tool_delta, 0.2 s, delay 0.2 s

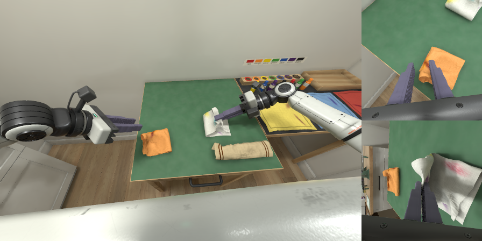R 175 456 339, -81 59 -2, 59 81 2, 4. L -174 383 256, 43 77 48, 75 0 -66, 31. Base. Head -6 54. Camera 1322, 0 81 58, 100 0 0

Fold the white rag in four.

R500520494513500500499 L500500500 B500500500 E499500
